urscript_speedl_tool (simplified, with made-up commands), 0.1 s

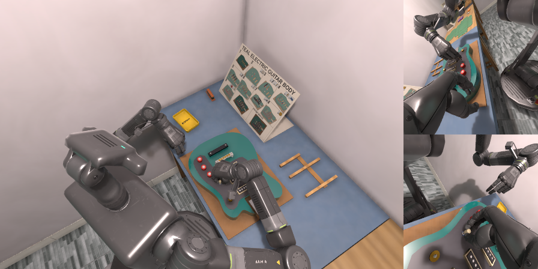R -6 981 398, -2 100 2, -86 -3 50, 3, tips 15 37 124, 24 57 126, 6 53 125, -10 42 58, -21 41 52. L -204 959 548, 0 100 0, -76 0 65, 25, tips 15 -27 125, 23 -67 126, 7 -67 125, -10 -40 66, -21 -39 59. Base. Camera 1890, -7 84 54, 100 9 0

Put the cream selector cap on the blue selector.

right: speedl(in_tool([0.004, 0.003, 0.015, 0.00, 0.00, 0.00]), a=5)
right: rq_move(255)
right: set_thumb([0.000, 0.000, 0.000])
right: set_index([0.000, 0.000, 0.000])
right: set_middle([0.000, 0.000, 0.000])
right: set_ring([0.000, 0.000, 0.000])
right: set_little([0.000, 0.000, 0.000])
left: speedl(in_tool([0.000, 0.000, 0.000, 0.00, 0.00, 0.00]), a=5)
left: rq_move(187)
left: set_thumb([0.000, 0.000, 0.000])
left: set_index([0.000, 0.000, 0.000])
left: set_middle([0.000, 0.000, 0.000])
left: set_ring([0.000, 0.000, 0.000])
left: set_little([0.000, 0.000, 0.000])
set_base([0.000, 0.000, 0.00])
